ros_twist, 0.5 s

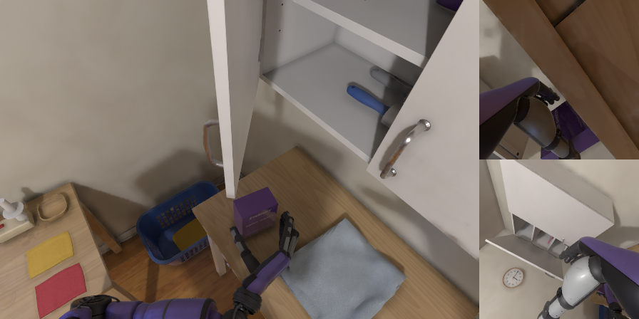R 487 -35 1612, -27 96 11, 96 28 -6, 168, tips 26 -19 216, 37 182 218, 7 183 219, -22 184 213, -49 181 180. L 755 486 947, 40 92 0, -92 40 0, 164, tips 27 13 218, 37 -176 220, 7 -178 220, -22 -179 213, -49 -178 182. Camera 448 161 1919, 35 51 -79, 81 -58 -1

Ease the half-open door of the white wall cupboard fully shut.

right_twist: {linear: {x: 0.000, y: 0.000, z: 0.000}, angular: {x: 0.00, y: 0.00, z: 0.00}}
right_gripper: {position: 0.168}
right_thumb: {thumb_x: 0.000, thumb_y: 0.000, thumb_z: 0.000}
right_index: {index_x: 0.000, index_y: 0.000, index_z: 0.000}
right_middle: {middle_x: 0.000, middle_y: 0.000, middle_z: 0.000}
right_ring: {ring_x: 0.000, ring_y: 0.000, ring_z: 0.000}
right_little: {little_x: 0.000, little_y: 0.000, little_z: 0.000}
left_twist: {linear: {x: -0.033, y: -0.168, z: 0.096}, angular: {x: -0.11, y: 0.04, z: -0.03}}
left_gripper: {position: 0.163}
left_thumb: {thumb_x: 0.000, thumb_y: 0.002, thumb_z: 0.000}
left_index: {index_x: 0.000, index_y: 0.000, index_z: 0.000}
left_middle: {middle_x: 0.000, middle_y: 0.000, middle_z: 0.000}
left_ring: {ring_x: 0.000, ring_y: 0.000, ring_z: 0.000}
left_little: {little_x: 0.000, little_y: 0.000, little_z: 0.000}
